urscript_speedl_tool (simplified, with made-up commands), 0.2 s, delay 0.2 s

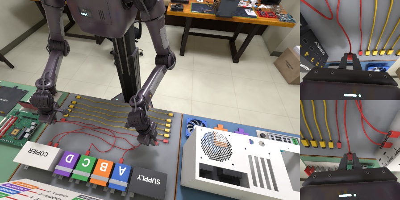R -536 709 356, -30 95 0, -1 0 -100, 16. L 26 710 238, 36 92 -16, 39 1 92, 16. Base. Camera 1540, 1 82 58, 100 -1 0

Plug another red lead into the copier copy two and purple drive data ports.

right: speedl(in_tool([-0.017, 0.048, 0.008, -0.25, 0.00, -0.85]), a=5)
right: rq_move(255)
left: speedl(in_tool([0.213, -0.143, -0.092, 0.39, -0.04, 0.85]), a=5)
left: rq_move(255)
set_base([0.000, 0.000, 0.00])
